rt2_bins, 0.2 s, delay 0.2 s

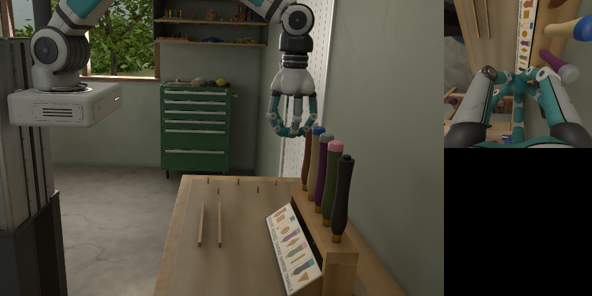R 654 -138 1210, 0 0 -100, 65 -76 0, 27, tips 0 -22 145, 21 -8 145, 14 17 145, -11 18 145, -21 -6 145. Base. Camera 481 -1044 1418, 1 96 -27, 100 0 3

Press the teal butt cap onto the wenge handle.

0 147 106 134 127 127 134 234 128 128 128 128 128 128 128 128 128 128 128 128 128 128 128 128 128 128
